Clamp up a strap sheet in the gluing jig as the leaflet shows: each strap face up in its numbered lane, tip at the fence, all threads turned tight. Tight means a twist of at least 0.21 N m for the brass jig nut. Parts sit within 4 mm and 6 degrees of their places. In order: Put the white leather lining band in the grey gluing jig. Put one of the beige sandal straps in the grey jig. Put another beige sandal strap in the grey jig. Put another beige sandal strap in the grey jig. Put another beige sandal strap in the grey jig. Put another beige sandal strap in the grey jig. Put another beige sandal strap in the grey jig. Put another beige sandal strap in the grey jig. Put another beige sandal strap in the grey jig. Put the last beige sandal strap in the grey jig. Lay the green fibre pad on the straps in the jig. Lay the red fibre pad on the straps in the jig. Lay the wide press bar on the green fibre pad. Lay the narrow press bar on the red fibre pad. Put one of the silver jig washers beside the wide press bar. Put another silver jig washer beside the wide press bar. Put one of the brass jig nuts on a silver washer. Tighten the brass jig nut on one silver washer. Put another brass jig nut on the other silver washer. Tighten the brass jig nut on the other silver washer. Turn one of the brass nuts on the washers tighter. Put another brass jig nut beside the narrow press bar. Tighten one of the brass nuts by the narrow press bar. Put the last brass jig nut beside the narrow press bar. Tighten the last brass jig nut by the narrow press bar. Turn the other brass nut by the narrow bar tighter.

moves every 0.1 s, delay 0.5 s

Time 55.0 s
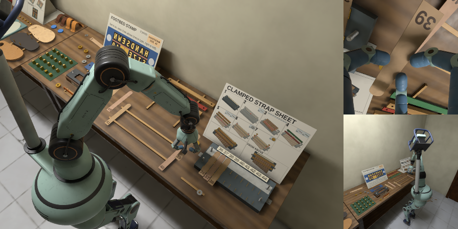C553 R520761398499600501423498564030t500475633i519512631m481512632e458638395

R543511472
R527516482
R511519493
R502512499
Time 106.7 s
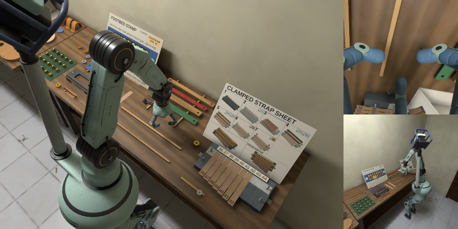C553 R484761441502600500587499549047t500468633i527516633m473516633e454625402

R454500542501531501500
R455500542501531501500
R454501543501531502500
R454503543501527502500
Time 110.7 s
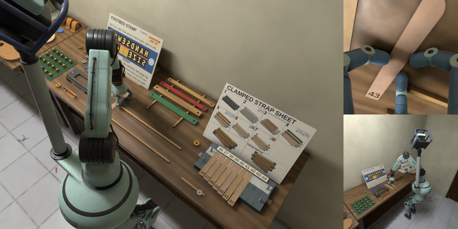C553 R429784491500600500577500436030t500475633i518512632m482512632e436649443

R507458493t500504498i500497499m500497499
R521463480
R536476468499500499500
R543488462
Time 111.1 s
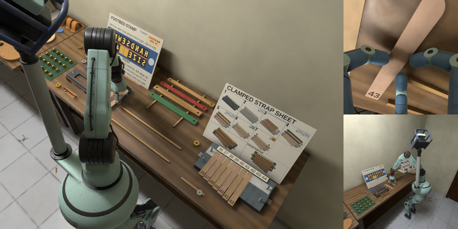C553 R429777491500600500577500436030t500475633i518512632m482512632e436644439

R545497459
R546500458
R546500459
R547500459
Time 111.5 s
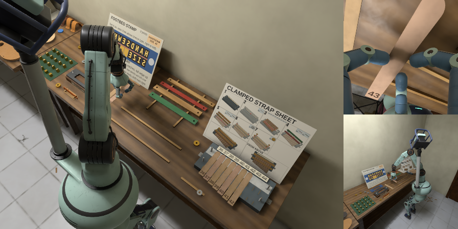C553 R437762483500600501577500436030t500475633i518512632m482512632e441634425

R546501459499500499500
R547501458
R547500458
R547500458
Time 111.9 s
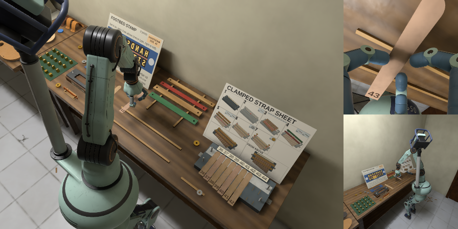C553 R457761465500600501577501436030t500475633i518512632m482512632e448628413

R546501459
R546501459498500498500
R546500458
R547500458
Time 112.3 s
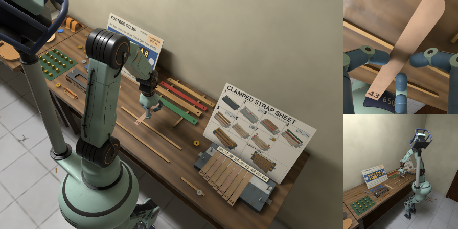C553 R477761447500600501577501436030t500475633i518512632m482512632e453626404

R547500458
R547501458
R547500458
R547500458
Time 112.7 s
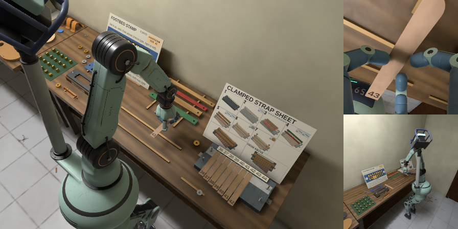C553 R497761429500600500577500436030t500475633i518512632m482512632e459625399

R547501458
R547501458
R547500458498500499500
R546500459
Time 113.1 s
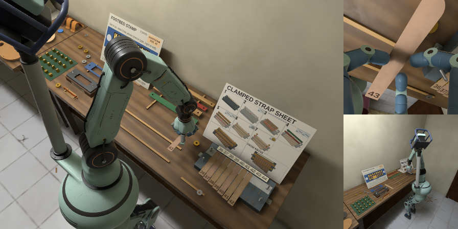C553 R517761410500600500577500436030t500475633i518512632m482512632e468628394

R547500459
R547501458
R546501458
R546500458
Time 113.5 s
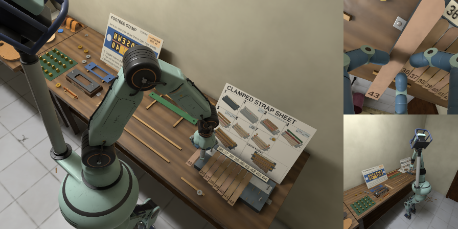C553 R537761392500600500577500436030t500475633i518512632m482512632e480632389

R546501458
R544505461
R539509465
R525515478
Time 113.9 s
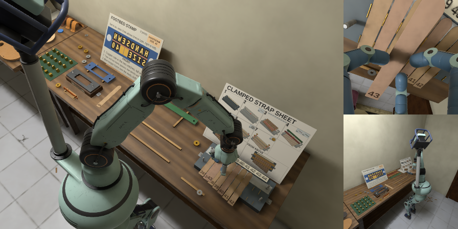C553 R557761374500600499577499436030t500475633i518512632m482512632e492640381

R510518491
R503512498
hold
hold
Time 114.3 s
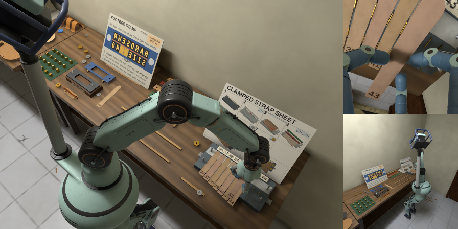C553 R576763357500600499577499436030t500475633i518512632m482512632e504652371

R500500501500500499500
hold
hold
R500500500
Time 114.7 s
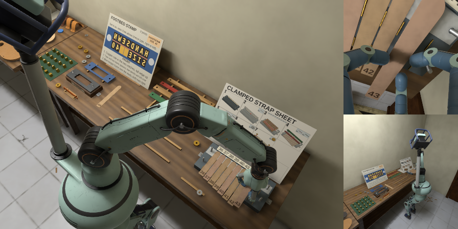C553 R579768355501600499577499436030t500475633i518512632m482512632e507657370

hold
hold
R500507499
R500515498
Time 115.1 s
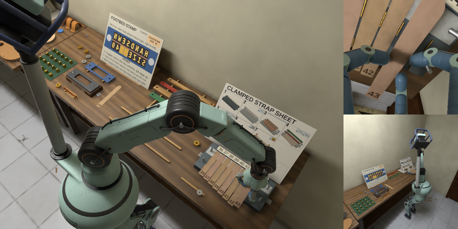C553 R579768355502600499577498436030t500475633i518512632m482512632e507656370

R499519497
R500518497
R500513498
R500509500
R501504502
R503501503
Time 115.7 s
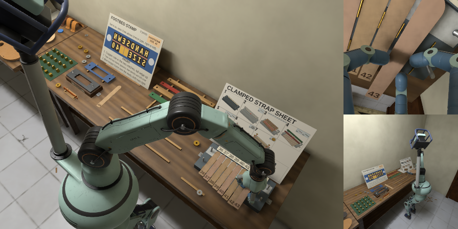C553 R579773354502600499577498436030t500475633i518512632m482512632e509659369

R503501503
R502501503
hold
hold
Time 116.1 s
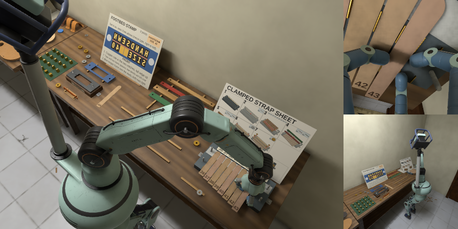C553 R579777354502600499577498436030t500475633i518512632m482512632e510661369

hold
hold
R501501499
hold
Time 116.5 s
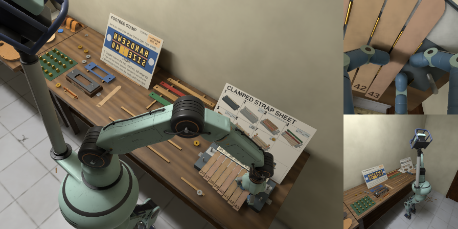C553 R580777355502600499577498436030t500475633i518512632m482512632e511662369

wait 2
Rt500502499i500498500m500499500
Rt500501500i500500501m501500500
Rt500498500i502501500m498501500
Rt500495500i504502500m496502500
Rt500492500i509505500m492504500
Rt500492501i510505501m493503501
Rt500494501
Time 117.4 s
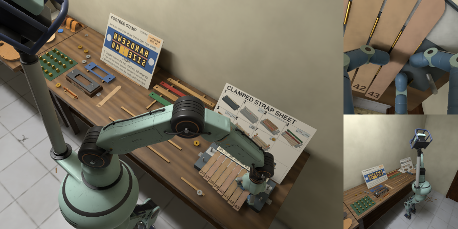C553 R580777355502600499577498436030t500474633i518512632m482512632e511662369

Rt500496501i503501501m497501501
hold
hold
R500493500
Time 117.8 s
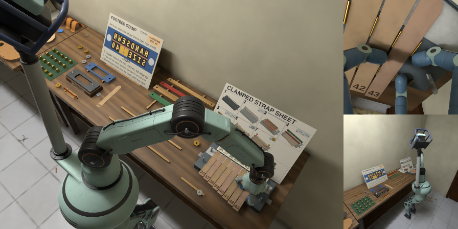C553 R580778355502600499577498436043t500469632i525515632m476515632e511662369

R499483501t500499501
R498472502t500502500i500499500
R494465505t500503500
R480470517
R465480531500500501500
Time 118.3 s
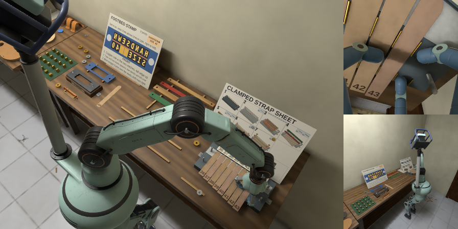C553 R580777355501600499577498436049t500466633i528517633m473516633e511661369

R456490539
R454497541500499501500
R454500540
R454500540501499501500
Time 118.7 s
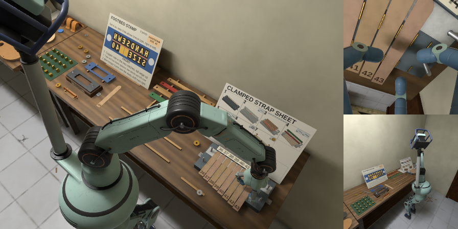C553 R578765356502600499577498436048t500467633i528516633m473516633e504652372

R454500541
R454501541
R454501541501499501500
R454500541
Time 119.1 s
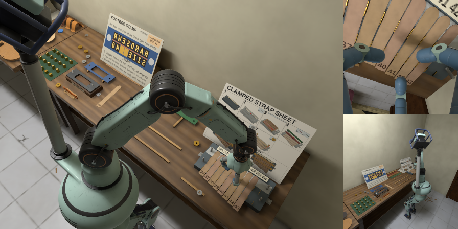C553 R559761373502600499577498436048t500468633i528516633m473516633e491639382

R454500541
R454500540500499501500
R454500540
R454500541501499501500
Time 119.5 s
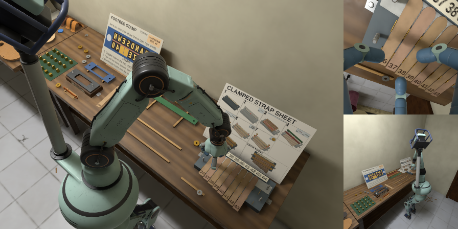C553 R539761391502600499578498437048t500468633i528516633m473516633e479632389

R454501541
R455501541501499501500
R455500542
R454500542501499501500
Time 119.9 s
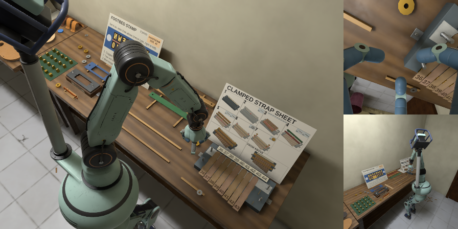C553 R518761409502600498579498438048t500468633i528516633m473516633e467627395

R453500541
R454500541501499502500
R454500542
R454500542501499501500
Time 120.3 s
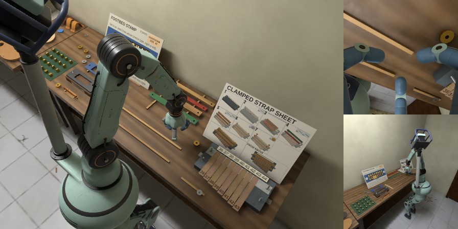C553 R498761426502600499579498439048t500468633i528516633m473516633e458625399

R453500542
R453500542501499501500
R454500542501499502500
R454500542
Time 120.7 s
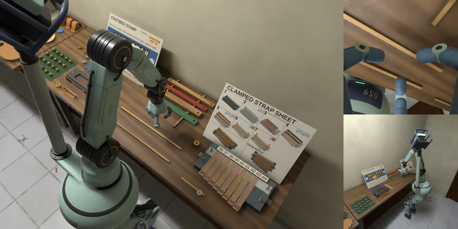C553 R478761444501600499580498440048t500468633i528516633m473516633e452625404

R454500541501499501500
R453500542501499501500
R453500543
R453501542501499501500
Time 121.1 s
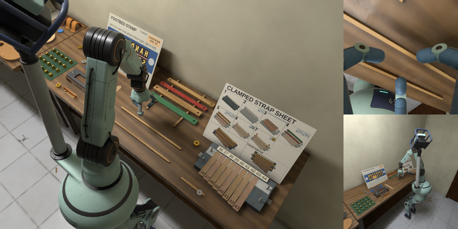C553 R457761462502600499581498442048t500468633i528516633m473516633e446628413

R454503541
R455507540
R464521533
R476535523
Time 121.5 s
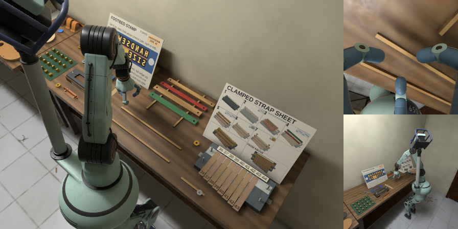C553 R437761479501600499582499443048t500468633i528516633m473516633e439633424

R489534512
R497526504
R500514500501500501500
hold
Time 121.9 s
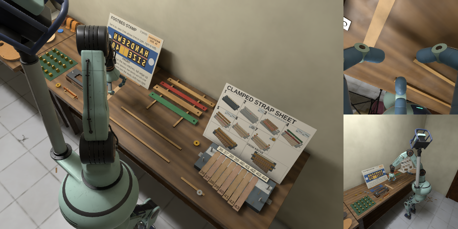C553 R418763496501600500582499443048t500468633i528516633m473516633e430642437

hold
hold
R500507501
R499514501
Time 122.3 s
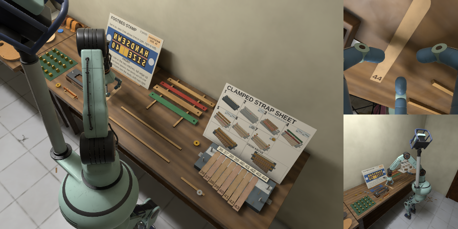C553 R413776501501600500582499443048t500468633i528516633m473516633e428650444

R499518501
R499517501500499500500
R500513501
R500509500
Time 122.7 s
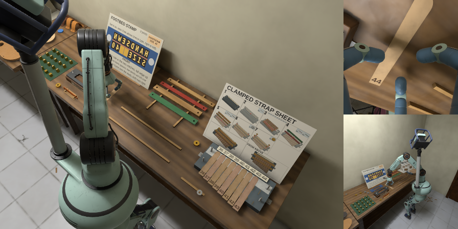C553 R413777501500600500582500443048t500468633i528516633m473516633e428650444

R500504500
hold
Rt500501500
hold
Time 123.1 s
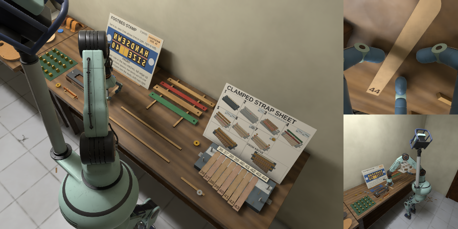C553 R413784501500600500583500444048t500468633i528516633m473516633e427655448

Rt500505500i494497500m505497500
Rt500511500i490495500m509494500
hold
Rt500505500i496498500m504498500
Rt500500499i500498499m501499499
Rt500502497i498497497m502497497
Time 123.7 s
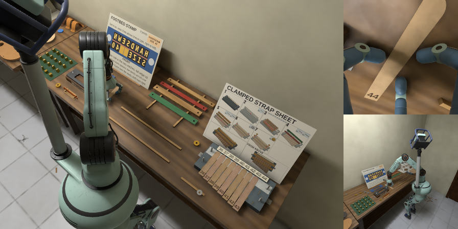C553 R413786501500600500583500444045t500470633i527515633m474516632e427655448

Rt500502498m502497498
Rt500503498i498497498
Rt500503499
hold
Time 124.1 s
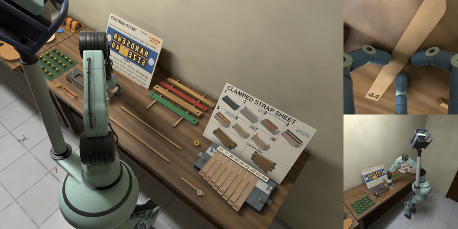C553 R412785501500600500583500444032t500476633i520513633m480513633e427655448

hold
R501497499
R503493498
R503491498
R502490498
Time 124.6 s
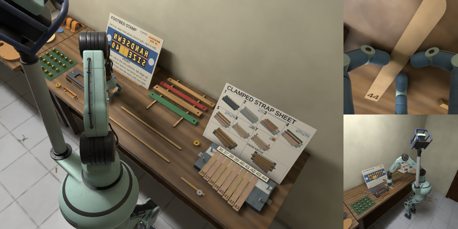C553 R413786501500600500583500444031t500475632i519512632m481512632e427655448

R501488499
R501485499
R501475499
R503464497
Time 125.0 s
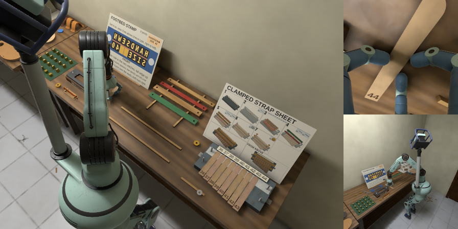C553 R413783500500600500583500444031t500475633i519512632m481512632e428653447

R515460487
R528464475499501500500
R539478466
R545493461
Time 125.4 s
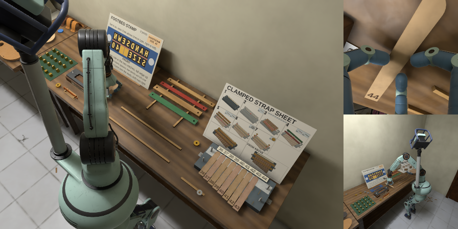C553 R414776500500600500583500444031t500475633i519512632m481512632e429648443

R546500460
R546500460499501499500
R547500459
R547500459499501499500
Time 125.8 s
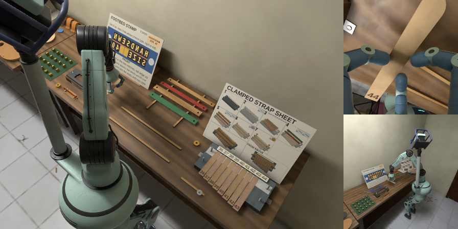C553 R425761490500600500582500443031t500475633i519512632m481512632e435637430

R547501459
R547501459500501499500
R547500459
R547500459499501499500
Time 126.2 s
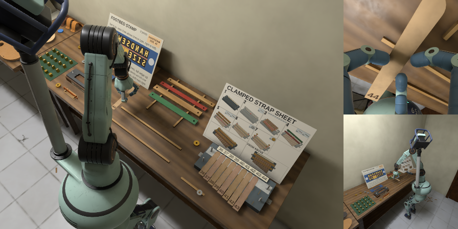C553 R445761473500600500582500443031t500475633i519512632m481512632e444630418

R548500459
R548500459499501499500
R548501458
R548501458498501498500
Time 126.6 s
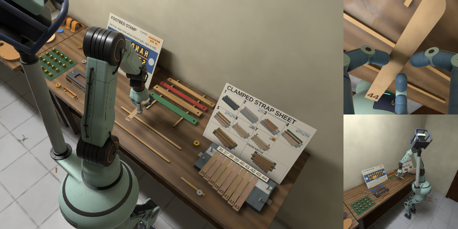C553 R465761455500600501581501442031t500475633i519512632m481512632e450626408

R548500459
R548500459499501499500
R547500458499501499500
R548500458
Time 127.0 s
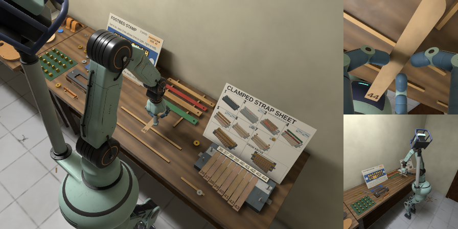C553 R486761437499600501580501440031t500475633i519512632m481512632e455625401

R548500458499501499500
R548501459
R549501459498501499500
R548500458
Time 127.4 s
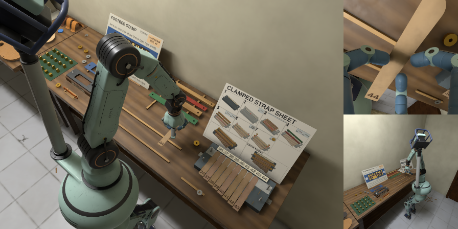C553 R506761419500600500579500439031t500475633i519512632m481512632e462626396

R548500458499501499500
R548500458
R548500459499501499500
R548500459
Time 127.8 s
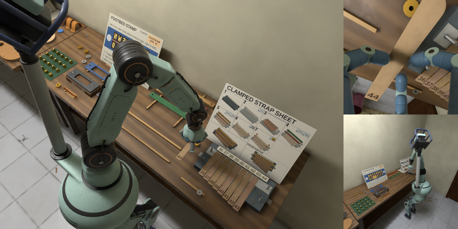C553 R527761401500600500579500438031t500475633i519512632m481512632e474630392

R547501459499501499500
R548501458
R547500459499501499500
R547501459
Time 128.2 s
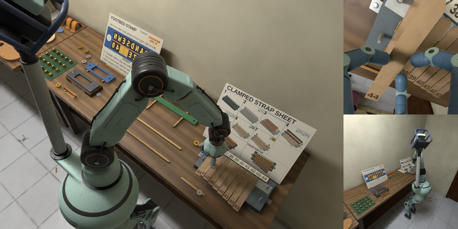C553 R547761382500600500578500437031t500475633i519512632m481512632e486636385

R544505461
R539510466
R526515478
R511518491
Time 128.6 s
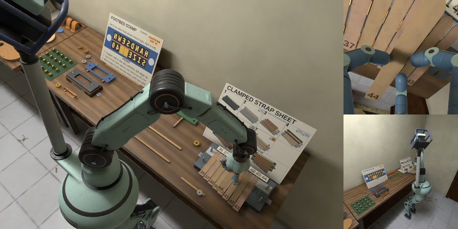C553 R568761364501600499577499436031t500475633i519512632m481512632e498646376

R503513498
hold
hold
hold
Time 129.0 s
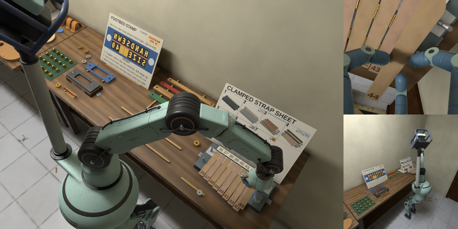C553 R584765350500600499577499436031t500475633i519512632m481512632e509659367

R500507500
R499515499
R499518498500501500500
R499517498
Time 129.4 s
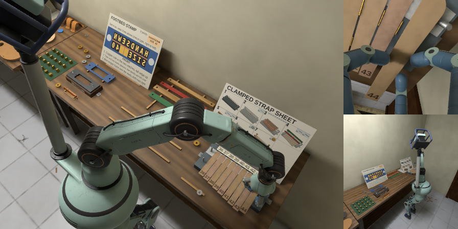C553 R585768350501600499577498436031t500475633i519512632m481512632e510661367

R500513499
R500509500
R502504502
R503501504
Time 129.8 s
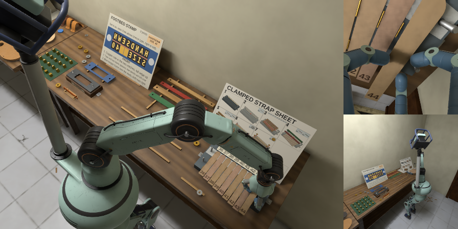C553 R584773349501600499576498435031t500475633i519512632m481512632e512664366

R502500504
R502500502
R501500501
hold
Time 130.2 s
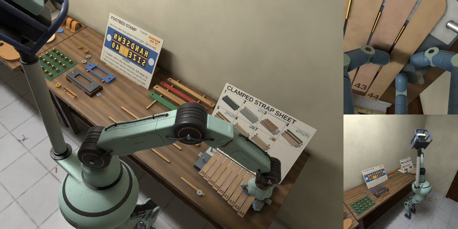C553 R585777349501600499576498435031t500475633i519512631m481512632e513666366

hold
Ri499498500
Rt500501500i500499500m500499500
Rt500499500i501501500m499501500
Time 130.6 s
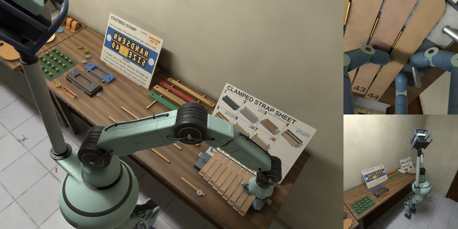C553 R585777350501600499576498435031t500475633i518512631m481512632e514667367

Rt500496500i503502500m497502500
Rt500494500i505503500m495503500
Rt500494500i507503501m493503501
Ri506502501
Rt500497501i505501501
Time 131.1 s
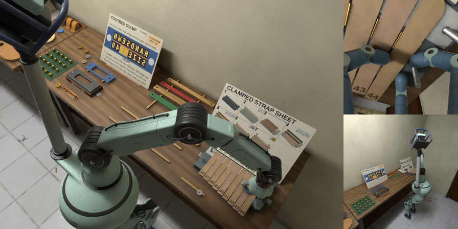C553 R585777350501600499576498435030t500475633i518512631m481512632e513667367

Rt500499500
hold
Rm499500500
hold
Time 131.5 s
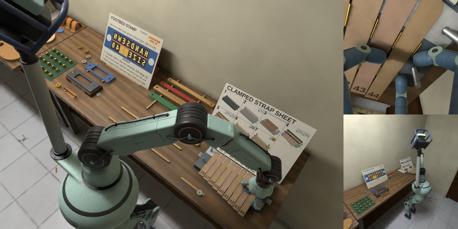C553 R586777350501600499576498435044t500468633i524515632m475515632e513667367

hold
R500493500t500496505i504502504m496502504
R500484500
R498473501t500497503
R495467506500499500500
R483471521500495501500t500501500
R471479536500491501500
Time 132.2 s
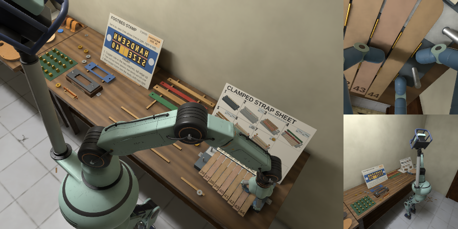C553 R585777350501600499576498435047t500468633i527515632m473516633e513666367

R464489545500487500500
R462496547500484500500
R462499547500482501500
R463500546501481501500
